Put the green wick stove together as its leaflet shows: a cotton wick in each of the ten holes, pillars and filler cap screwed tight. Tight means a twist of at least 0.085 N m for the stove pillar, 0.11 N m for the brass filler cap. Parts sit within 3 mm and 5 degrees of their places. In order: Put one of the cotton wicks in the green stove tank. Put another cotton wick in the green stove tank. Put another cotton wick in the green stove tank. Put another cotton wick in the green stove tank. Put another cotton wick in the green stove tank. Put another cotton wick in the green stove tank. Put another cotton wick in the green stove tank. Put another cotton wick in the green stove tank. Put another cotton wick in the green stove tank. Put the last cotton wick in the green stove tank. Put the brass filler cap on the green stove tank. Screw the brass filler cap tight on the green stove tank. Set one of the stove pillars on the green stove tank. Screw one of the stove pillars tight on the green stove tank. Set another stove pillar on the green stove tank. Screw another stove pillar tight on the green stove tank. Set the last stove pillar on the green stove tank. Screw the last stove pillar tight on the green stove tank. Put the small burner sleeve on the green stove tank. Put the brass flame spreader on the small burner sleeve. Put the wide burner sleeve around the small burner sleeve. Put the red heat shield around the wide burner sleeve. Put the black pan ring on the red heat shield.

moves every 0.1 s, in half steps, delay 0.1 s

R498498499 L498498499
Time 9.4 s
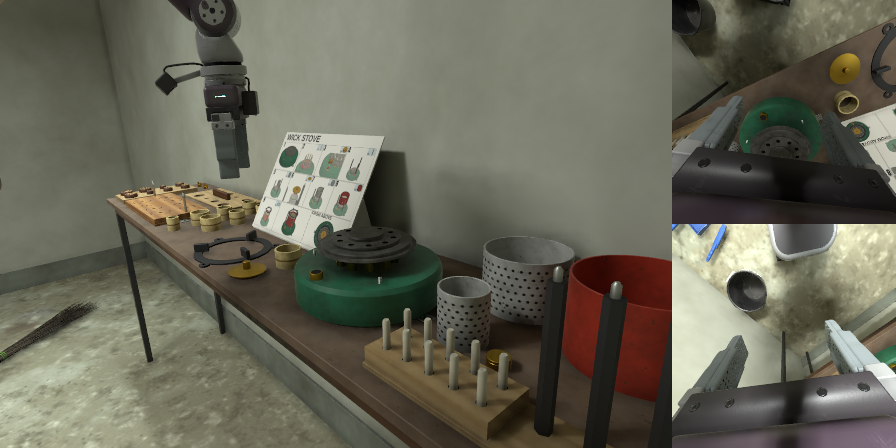C516 R417521330500600500496500600094e373410323 L458528423500600501496499600094e404426418

R498494499 L498494499
R498480499e500482500 L498480499e500482500
R498464499e502464501 L498462499e500464500
R498450499e500454500 L498448499e500454500
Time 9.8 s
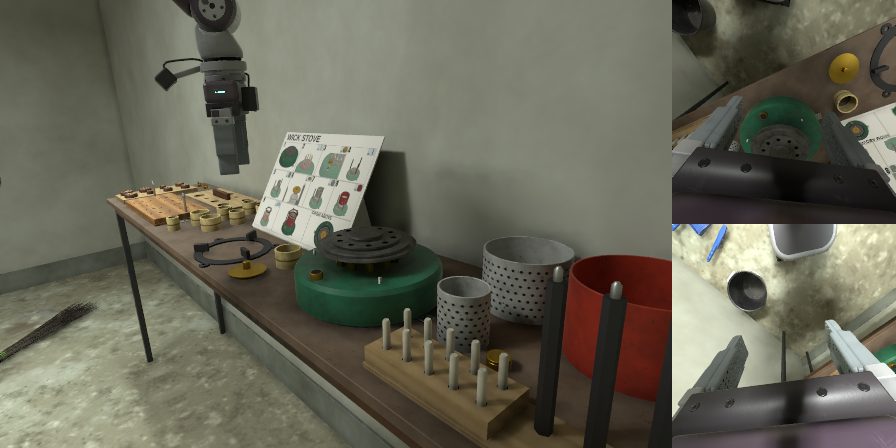C516 R418517330500600500496500600094e373407323 L458524423500600501496499600094e404423418

R496446499e494454498 L496446499e498454499
R498448499e496456499 L498450499e498456499
R498456501e502458501 L498458499e502460501
R498460501e504458501 L498458499e502458501
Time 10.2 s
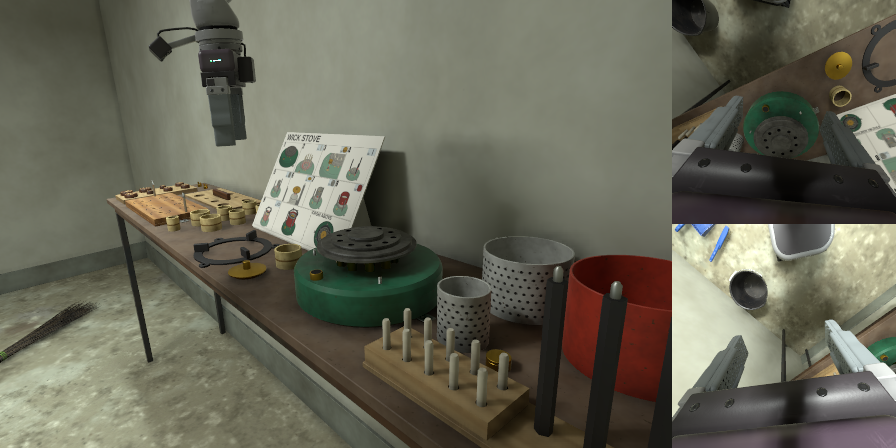C516 R417508330500600500496500600094e372400322 L458515423500600501496499600094e404415418

R498462499e506458502 L498460499e502458501
R498472499e510464501 L498470501e506466502
hold
R498496499
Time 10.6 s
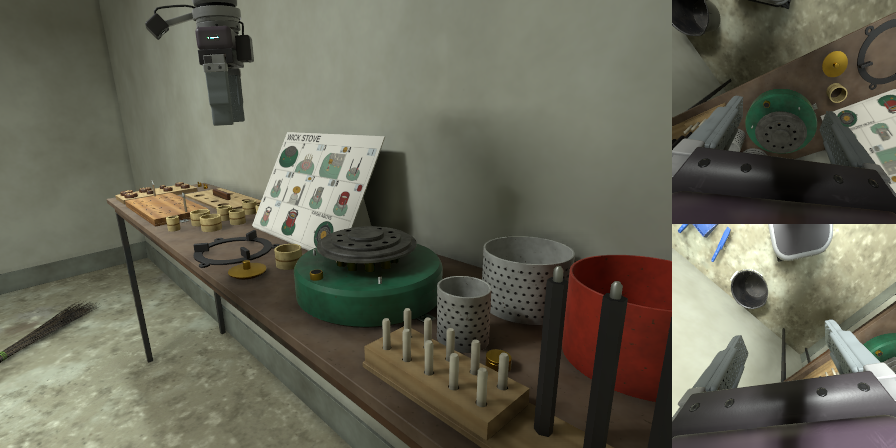C516 R417501330500600500496500600094e373391323 L458508423499600501496499600094e404407418

hold
hold
hold
B501500501
B507499508
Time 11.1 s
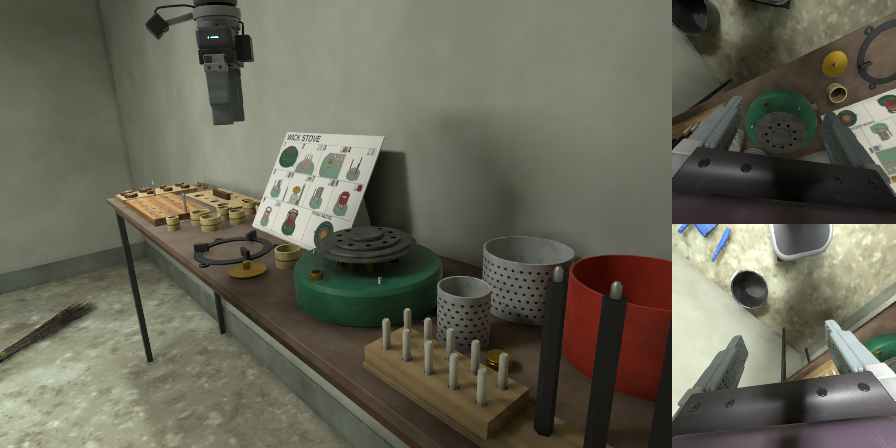C516 R417501330500600500496500600094e373391323 L458508423500600501496499600094e404407418

B517498518
L503500499 B528496531
B537495541
B546494551
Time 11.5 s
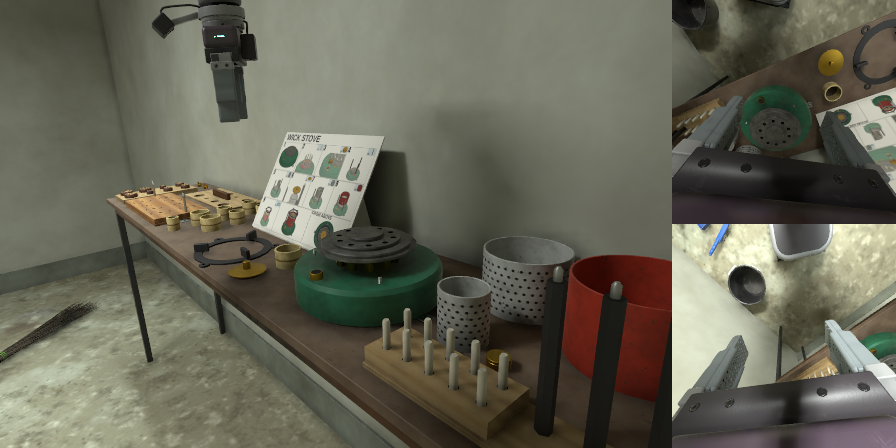C516 R424501334501600500491500600094e382391324 L460508429500600501491499600094e408407421

B553494559
B560494566
B563494570
B564494572
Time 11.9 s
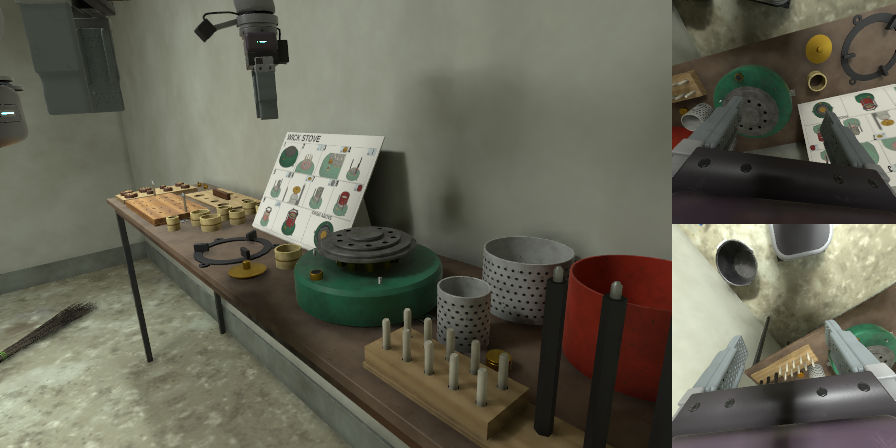C516 R451501347500600500475500597094e409391331 L470508447500600501475499597094e420407431

B564494571
B562494569
B558494564
B553495558
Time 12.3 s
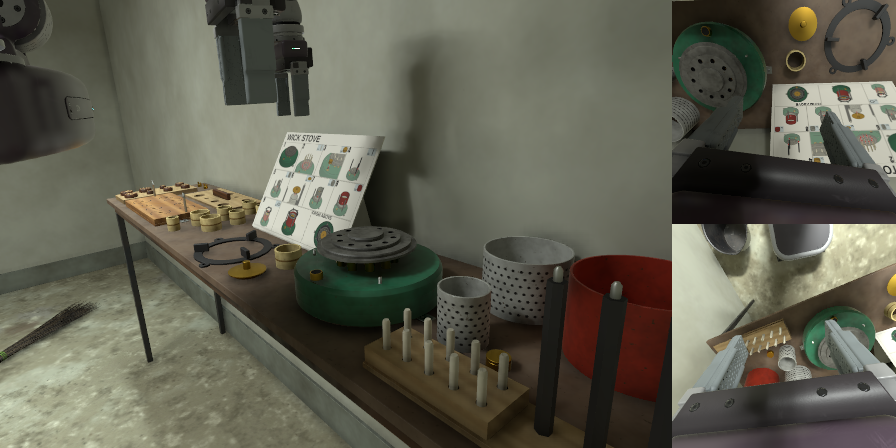C516 R480501371500600500455500590094e442391346 L478509472499600500455499590094e431407446

B546495550
B536496541
B526496530
B515498517
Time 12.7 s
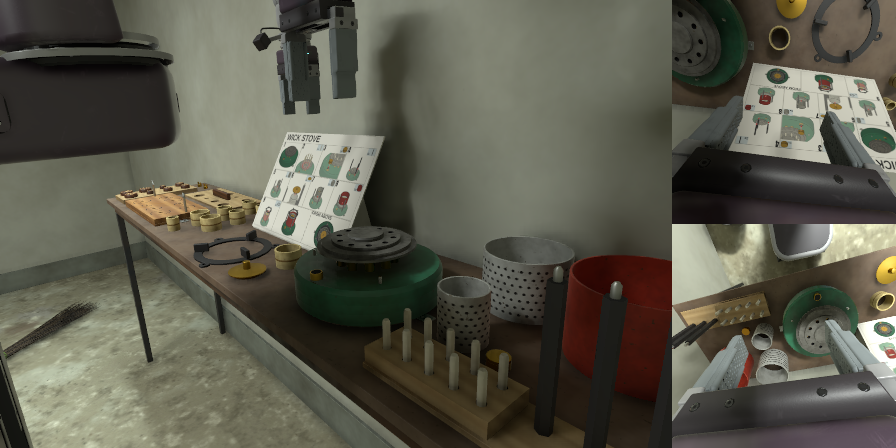C516 R497501392500600500443500582094e462391361 L480509492499600500443500582094e438406458

hold
hold
hold
hold
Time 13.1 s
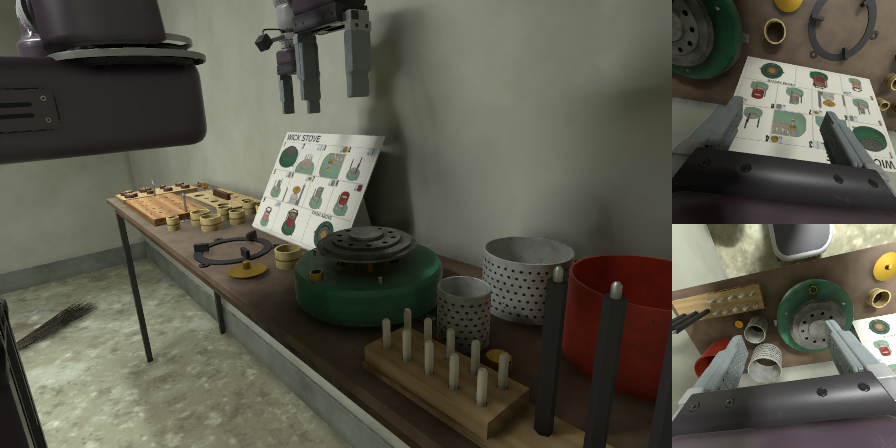C516 R499501396500600500440500580094e466390364 L480508495499600500440500580094e438406460

hold
hold
hold
hold
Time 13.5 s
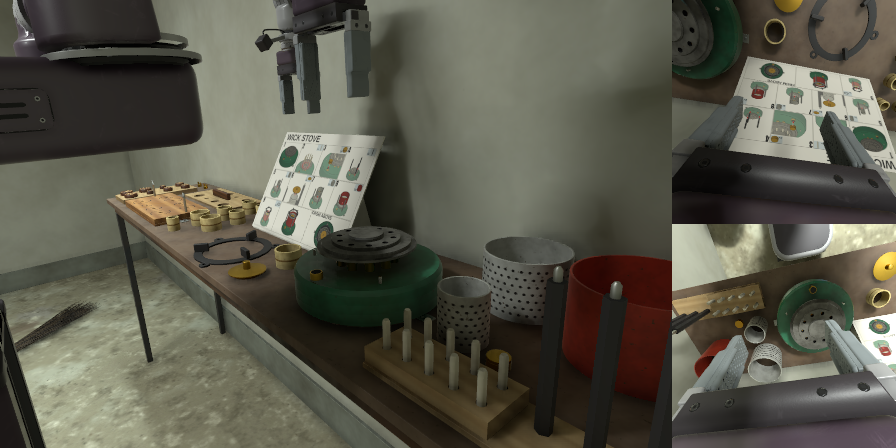C516 R499501396500600500440500580094e467391364 L480509495499600500440499580094e439407461

R504522489500500500493 L482498512
R516552485500500500481 L471498528
R525580480 L471500534499500498500
R530596476500500500488 L476500527
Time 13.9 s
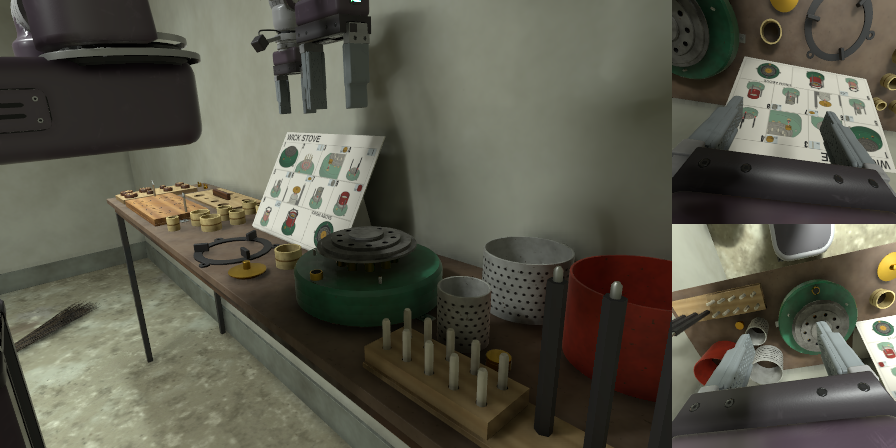C516 R501506394500600500440500580075e471393367 L477508498500600500440500580094e437407462

R533606471 L484498515
R531606468500500497488
R531606468
R531606468500500497487 L497498497
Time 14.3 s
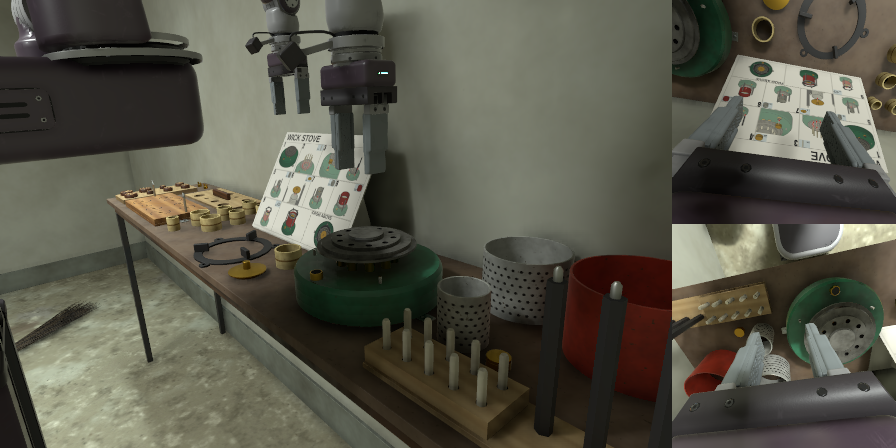C516 R508530388499600500440500580051e492409376 L474508502500600500440501580094e435406464

R532606469
R533606471502500499490e563598498 Le501500502
R532602472e543600486 Le501498502
R527592473500500497496e525594480 Le501498502
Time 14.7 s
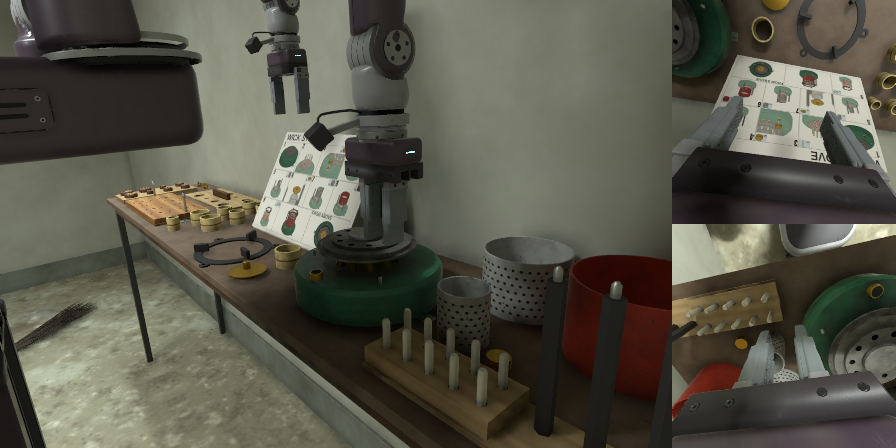C516 R516553383499600500440500580028e506430377 L474509502500600500440500580094e436406464

R519566479e512570483 Le501498502
R512542486e504546486 Le501500504
R505518493e499522493
Re499508496
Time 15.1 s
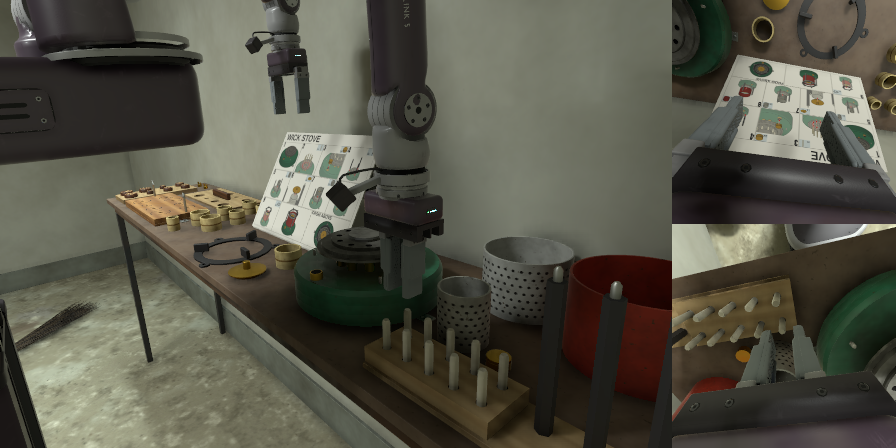C516 R519565379500600500440500580024e508439374 L474508502500600500440500580094e436406464

hold
hold
hold
hold
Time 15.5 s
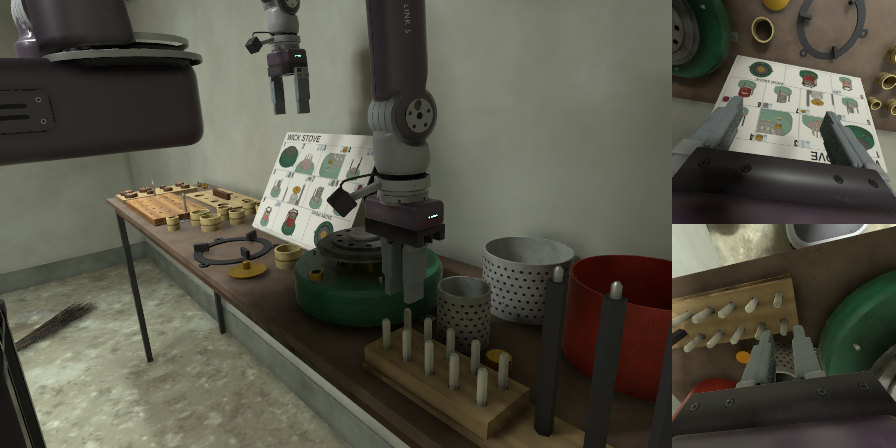C516 R520566379500600500440500580024e507440374 L474508502500600500440500580094e436406464

L496498498
R497498497
hold
L497498497
hold
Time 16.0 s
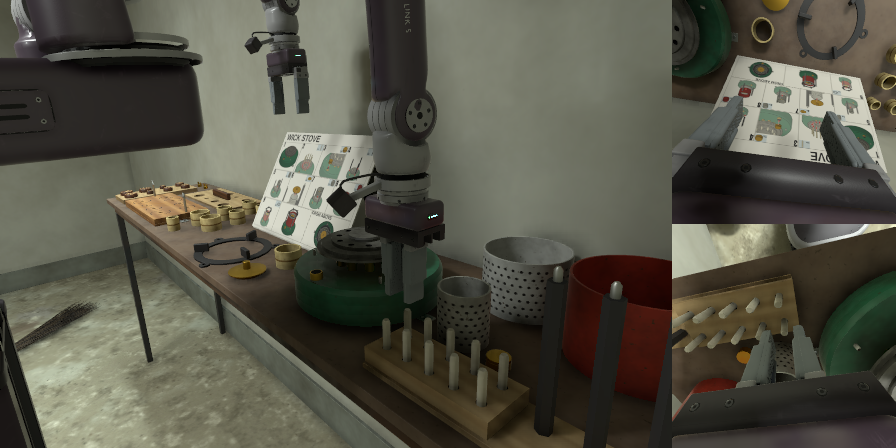C516 R519566379500600500440500580024e507440374 L473508502500600500440500580094e436406464

R498498501
R501508502
R505524503
R505534503
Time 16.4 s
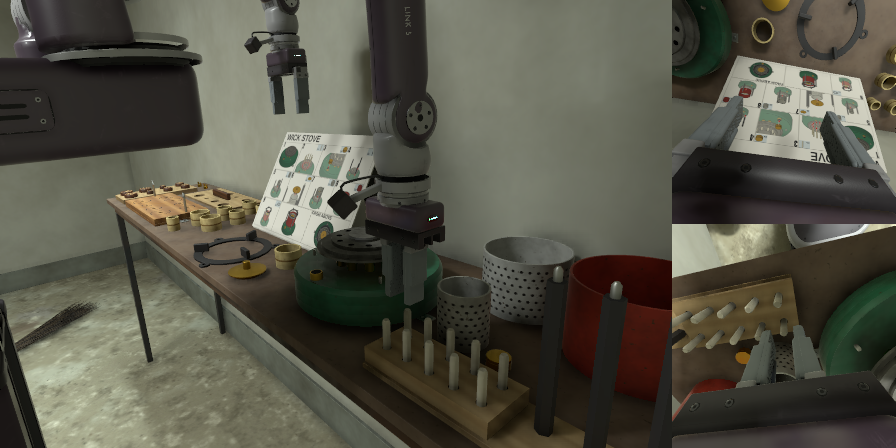C516 R520567379500600500440500580024e507441374 L473508502500600500440500580094e436406464

R504536502
R500526500
hold
hold
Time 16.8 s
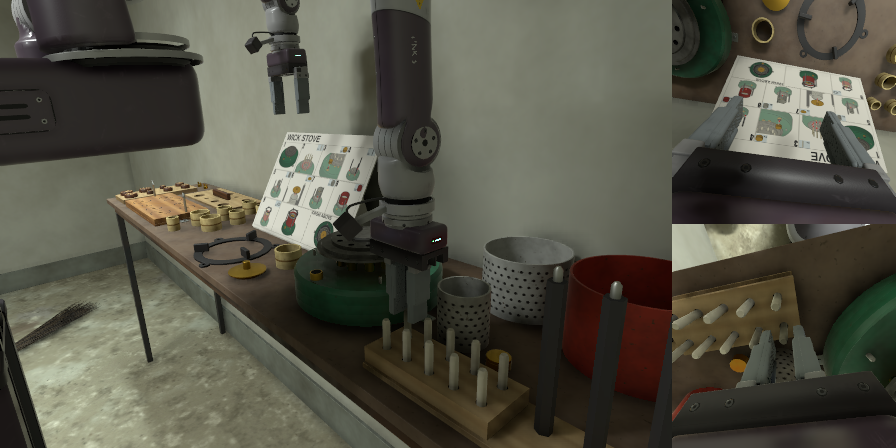C516 R521574380500600500440500580024e509448375 L474508502500600500440500580094e436406464

hold
R499498498501498502500
R499500498501498502476
R500500500
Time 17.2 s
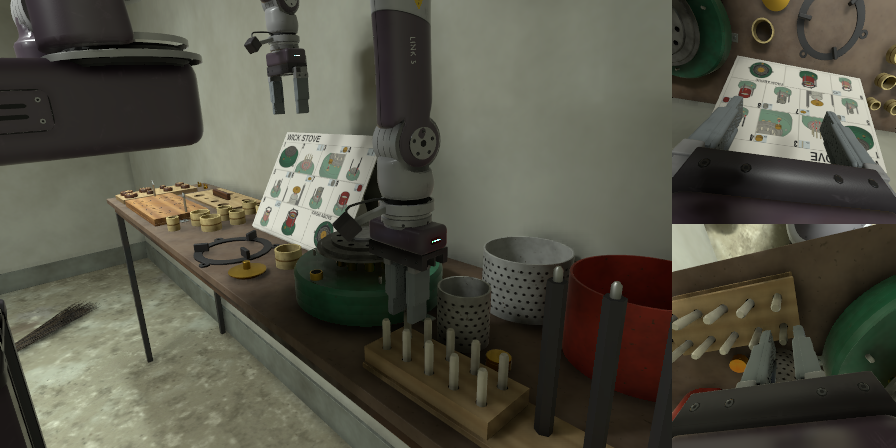C516 R521574380500600500439500580024e510448375 L473508502500600500440500580094e436406464

hold
hold
R499482498
R499456498
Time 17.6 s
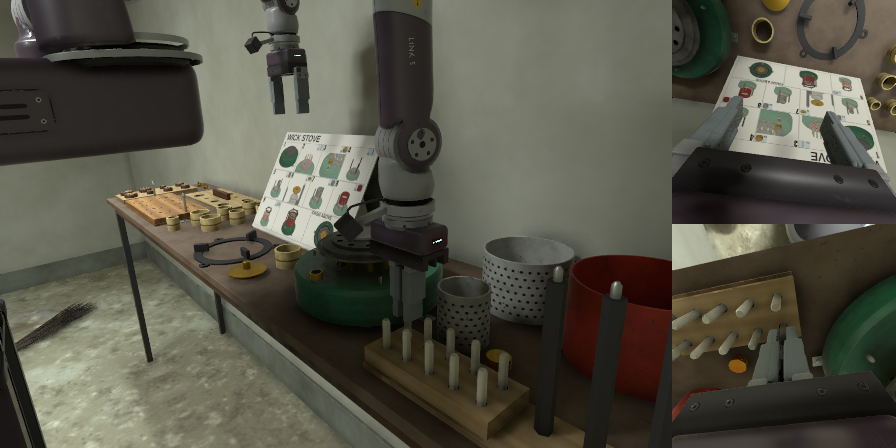C516 R521574380499600500439500580009e510448375 L473508502500600500440500580094e436406464

R498430501
R495410504
R492406522
R490418549
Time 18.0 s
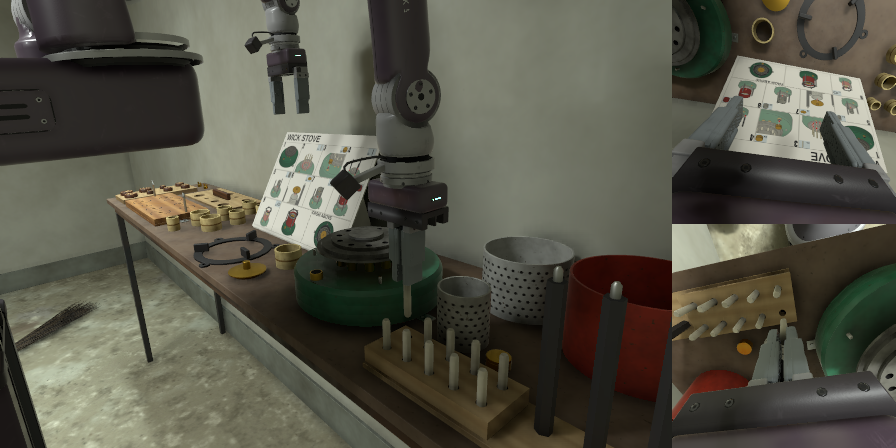C516 R521558380500600501440500580009e506435374 L474508501500600500440500580094e436406464

R486438575
R483460593
R482474602
R480480603
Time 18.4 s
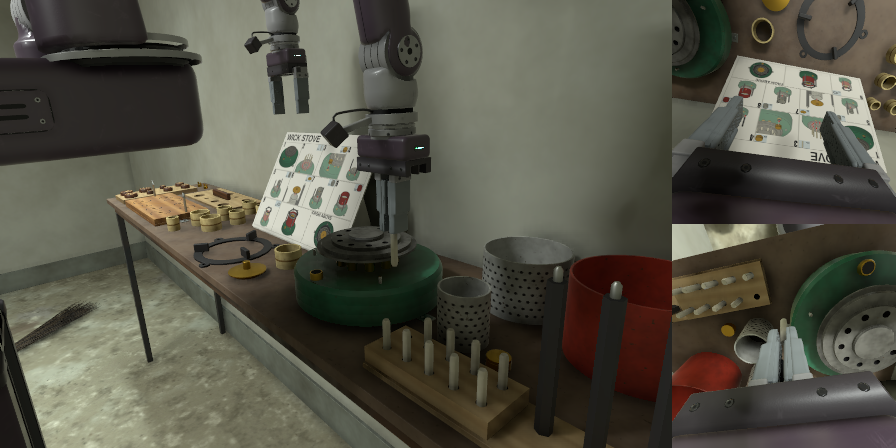C516 R518547397500600499440500580009e498425381 L473508502500600500440500580094e436406464

R480482603
R480482603
R480480606
R480480603
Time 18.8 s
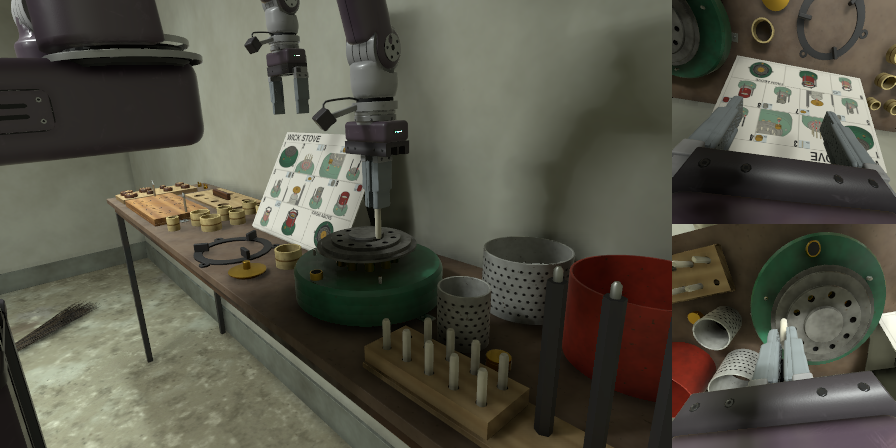C516 R514543421500600500439500580009e491425394 L473508502500600500440500580094e436406464

R482482602
R481484595
R484486577
R488488553502500499500
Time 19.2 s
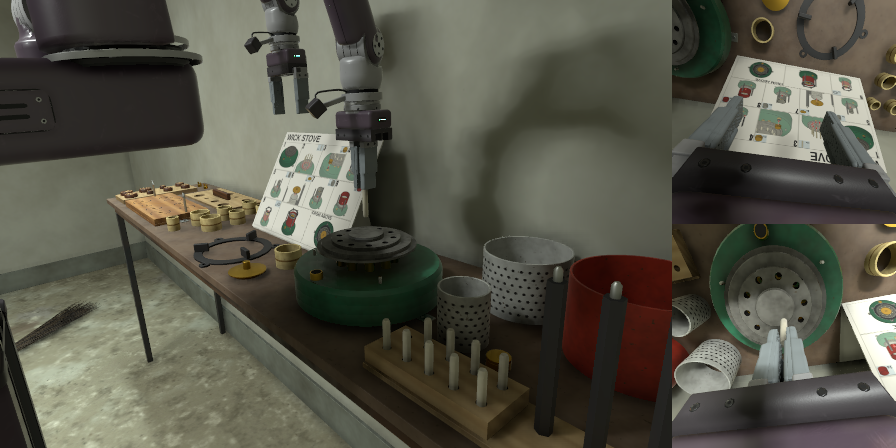C516 R511540439500600500439500580009e487428401 L473508502500600500440500580094e436406464

R494492528
R496496508
hold
hold
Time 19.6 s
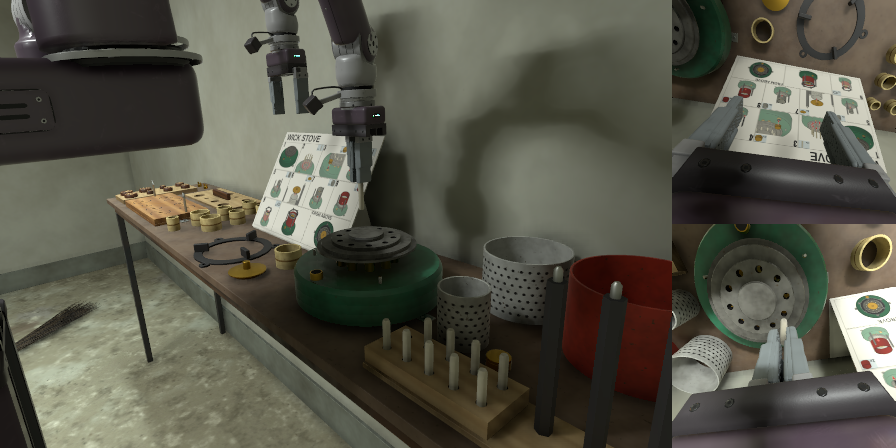C516 R510539444500600500439500580009e486429405 L473508502500600500440500580094e436406464

hold
R500518500
R502536499
R502542499
R502536499
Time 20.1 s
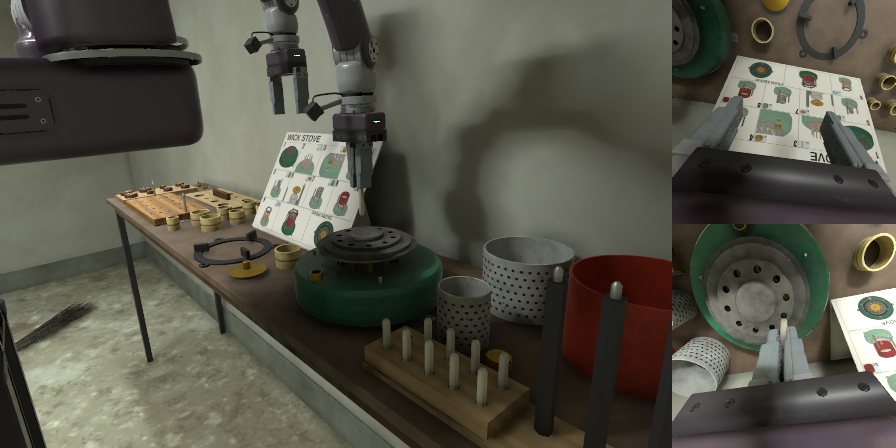C516 R510542444500600500439500580009e487432406 L473508502500600500440500580094e436406464

R500530500
R497526497
R497532497
R500540497
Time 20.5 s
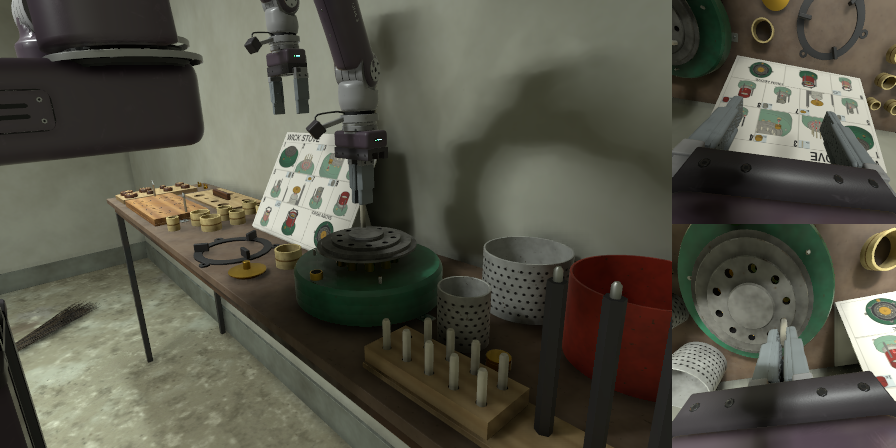C516 R510550445500600500439500580009e488439408 L473508502500600500440500580094e436406464

R500546497
R500540497
R499522498
hold
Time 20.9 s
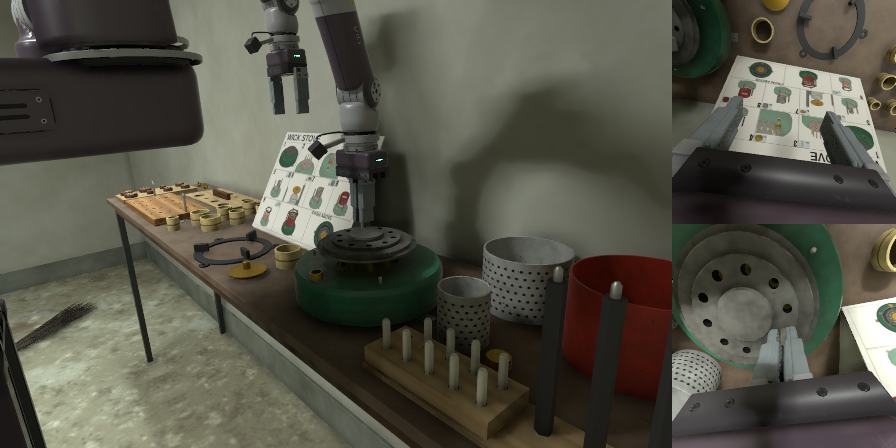C516 R510559444500600500439500580009e489444410 L473508502500600500440500580094e436406464

hold
hold
R500498497500500500510
R500500497500500500507
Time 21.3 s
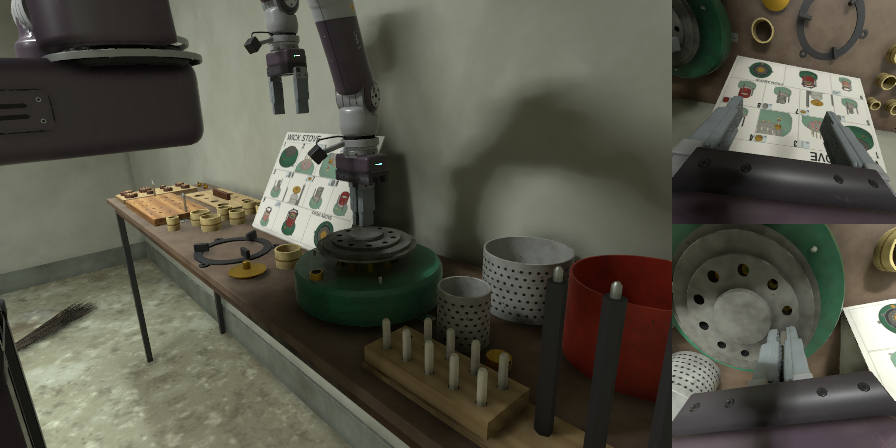C516 R510559445500600500439500580009e489445410 L473508502500600500440500580094e436406464

hold
hold
R499494496
R498472491
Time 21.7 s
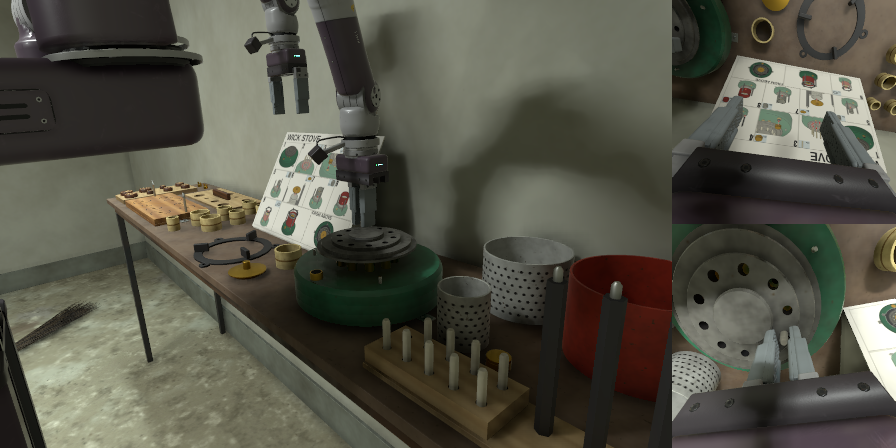C516 R510560445500600500439500580016e489445410 L473508502500600500440500580094e436406464

R499454480
R502466448500500500503
R503492411
R502508391
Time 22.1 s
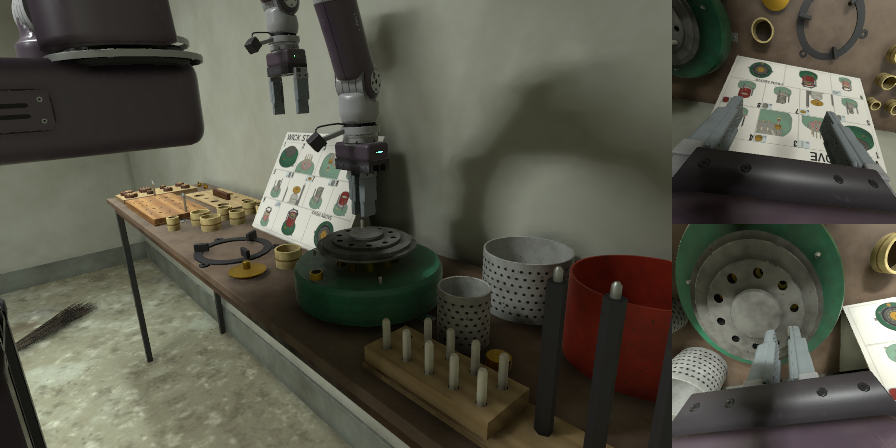C516 R511554437500600500439500580019e490437404 L473508502500600499440500580094e436406464

R504512389
R504512389
R503512392498502501503e522494447 Le501500502
R502512391
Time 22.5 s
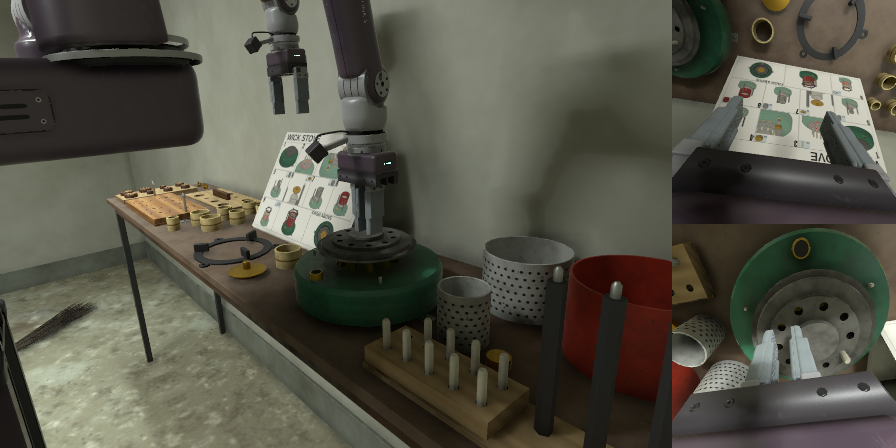C516 R511556415500600501440499580022e495434394 L473508502500600499440500580094e436406464

R504512389
R502512388
R503512392
R502514391e518510427 Le502502503
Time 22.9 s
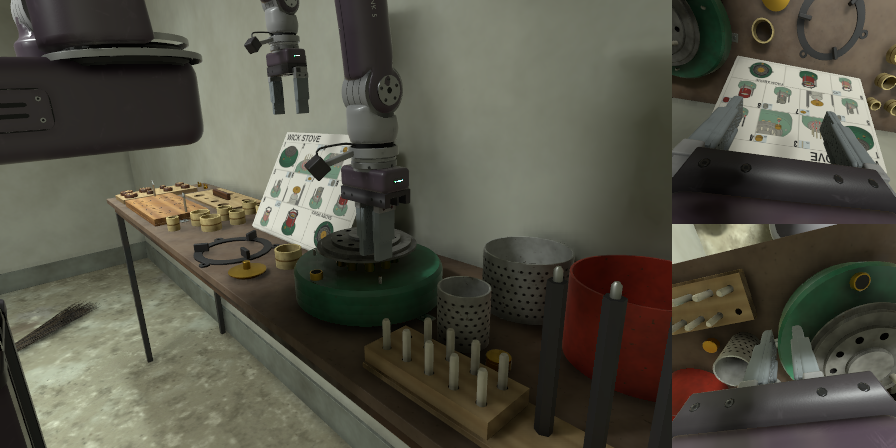C516 R512559395499600501440499580022e499434385 L473508502500600499440500580094e436406464

R501518399499500498503e506518424 Le500500503
R500528426e499530442 Le500500503
R500536459e499538467 Le500500500
R500524484e497528487
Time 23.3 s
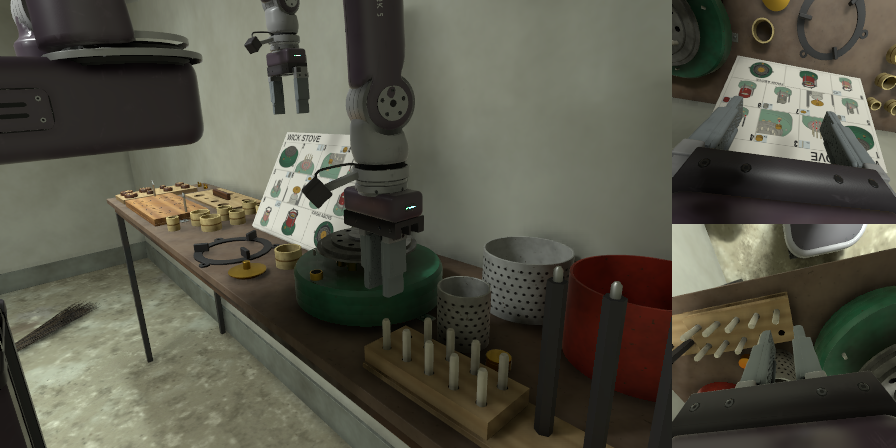C516 R512563375500600500440500580025e501437371 L473508501500600500440500580094e436406464

Re499510496
R500498500
hold
R499500498
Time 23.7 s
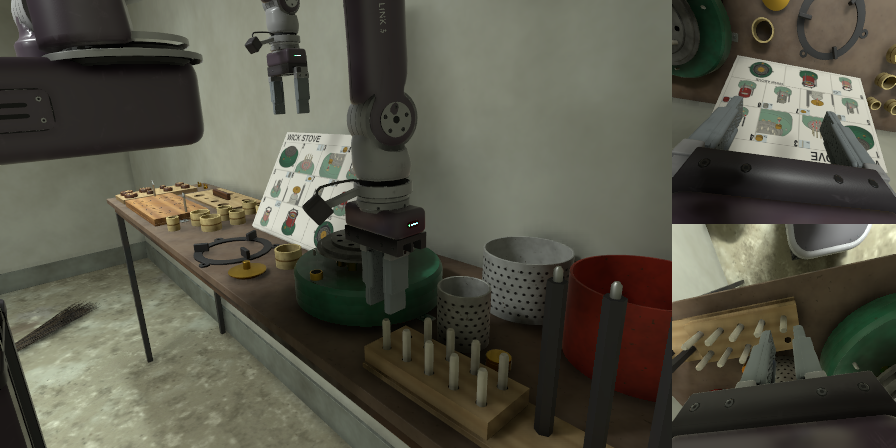C516 R513566374500600500440500580025e501440369 L474508502500600500440500580094e436406464

hold
hold
hold
R499514498
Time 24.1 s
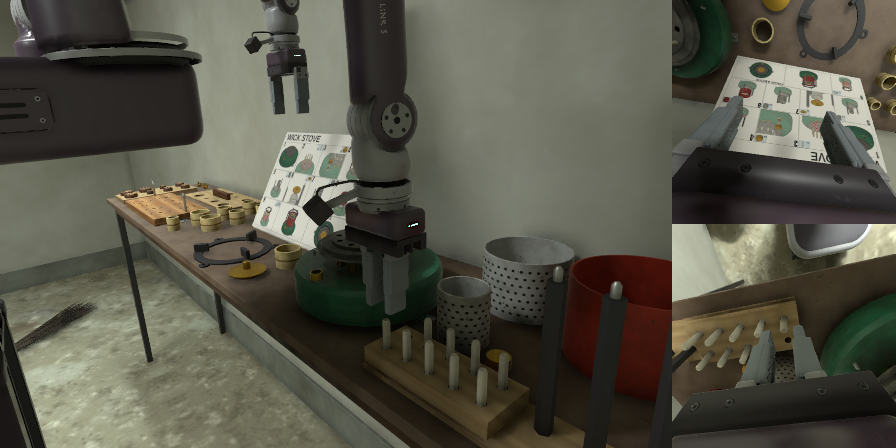C516 R513567374500600500440500580025e501441369 L474508502500600500440500580094e436406464

R499530498e502532499 Le503502500
R499536498e500538497 Le503502500
R499528498e504530499
R499516498e504516499 Le500502500
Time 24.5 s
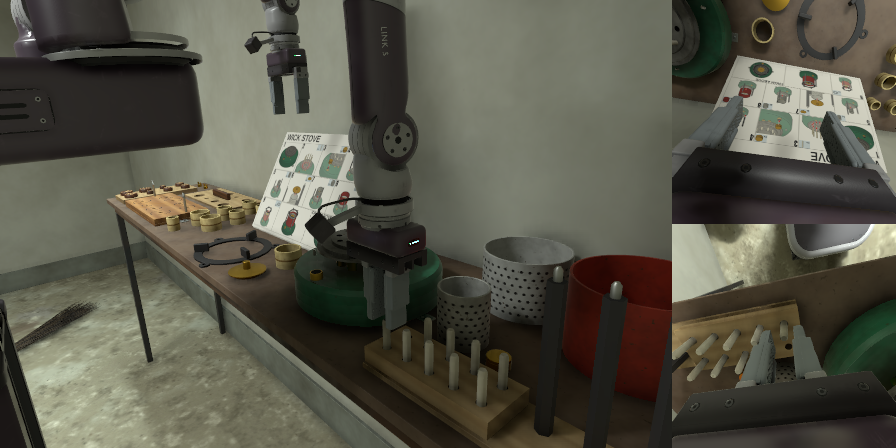C516 R513573373500600500440500580025e501446369 L474508502500600500440500580094e436406464

Re504506499
hold
hold
hold
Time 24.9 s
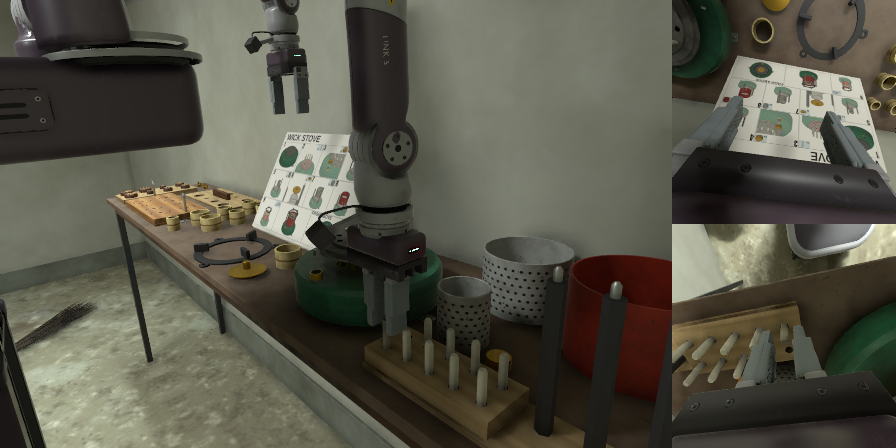C516 R513574373500600500440500580025e502448369 L473508502500600500440500580094e436406464

R499498498500500500475
hold
hold
hold
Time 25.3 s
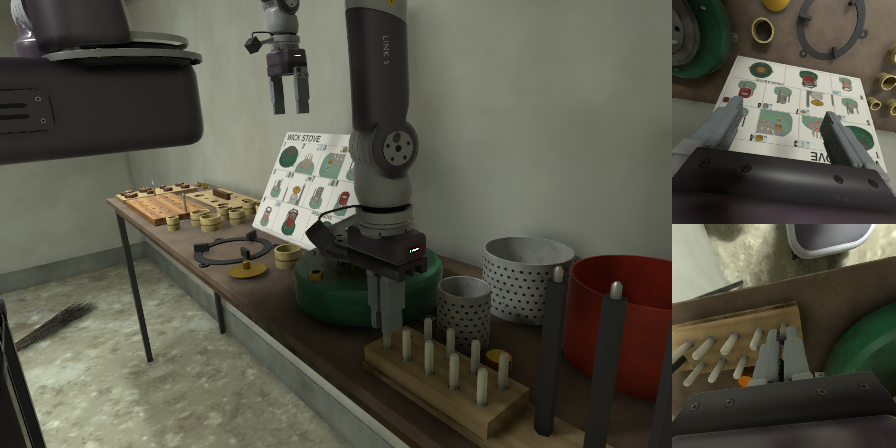C516 R513574373500600500440500580009e502448369 L473508502500600500440500580094e436406464

R497482500
R497454500
R498426501
R498406507
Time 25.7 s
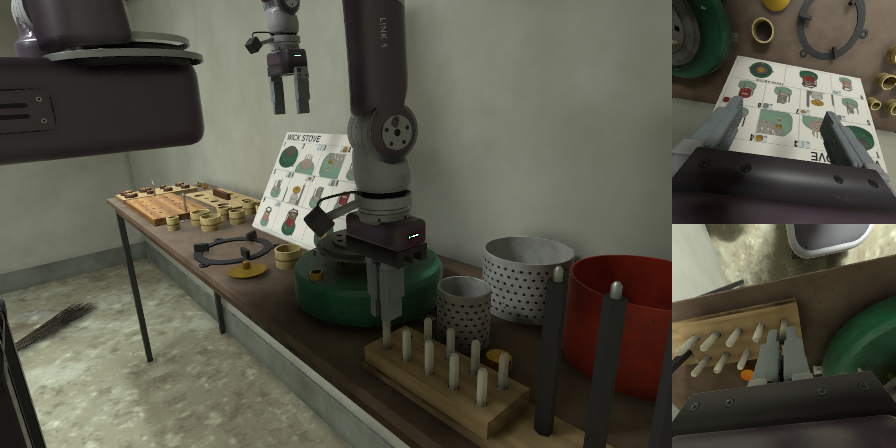C516 R513568373500600500440500580009e501444369 L474508502500600500440500580094e436406464

R496406527
R489420557
R485446584
R485468599
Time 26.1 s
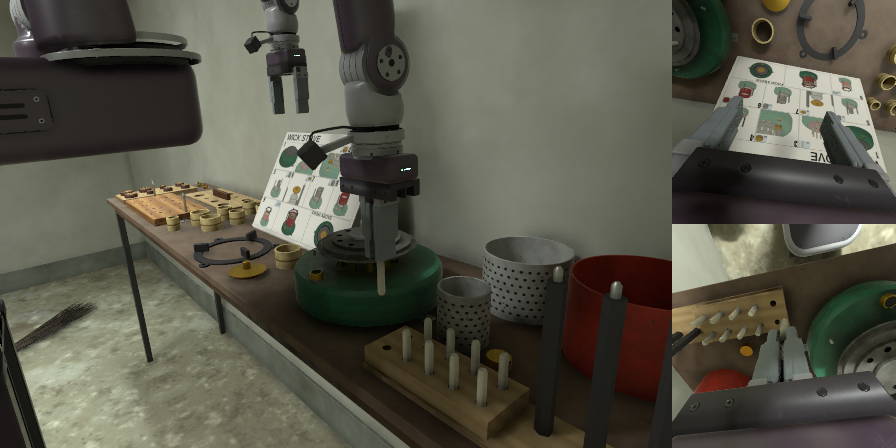C516 R512550381501600499440501580009e493428370 L473508501500600500440500580094e436406464

R484480608
R482484609
R483486606
R481486607
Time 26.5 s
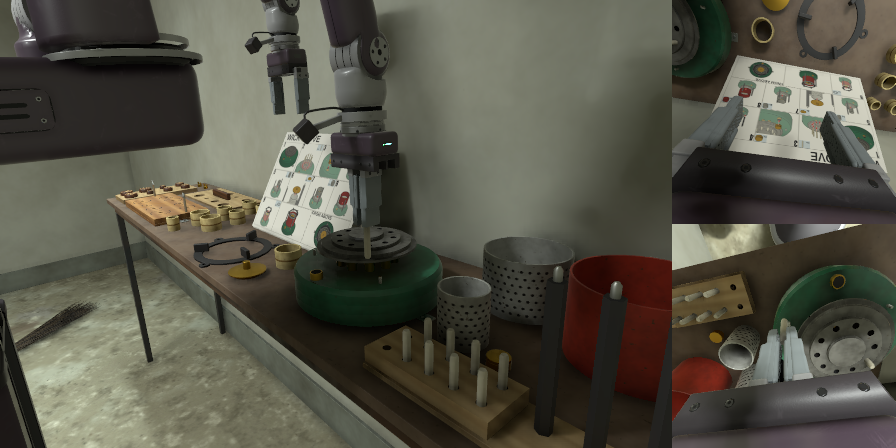C516 R509546404500600499440501580009e487426382 L474508502500600500440500580094e436406464

R481486607
R482486609
R484486605
R484486602
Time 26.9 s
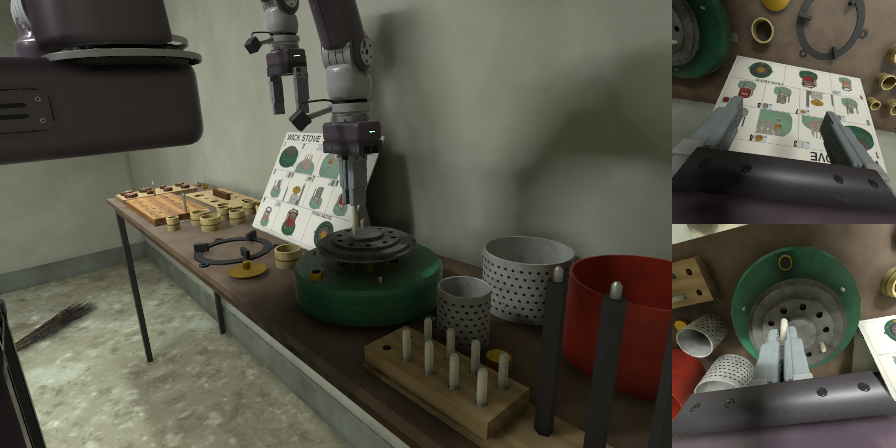C516 R505543429500600499440501580009e483429396 L473508502500600500440500580094e436406464

R485488581
R490492554
R494496528
hold
